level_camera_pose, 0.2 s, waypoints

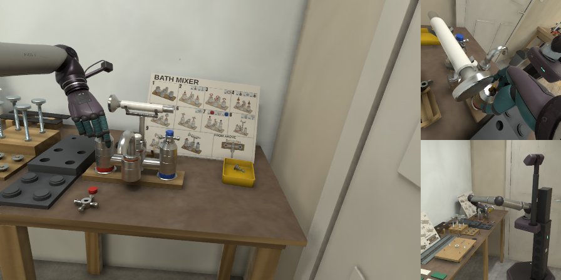R -263 290 658, 23 97 12, 58 -4 -81, 40, tips 15 9 124, 15 85 126, 6 44 75, -10 40 67, -21 39 60. Base. Camera 407, 4 36 93, 99 -12 0
R434573415523597512558496419040t500500500i500500500m500500500r500500500l500500500 B500500500

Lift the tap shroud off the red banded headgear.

R434573414523597512558496419040
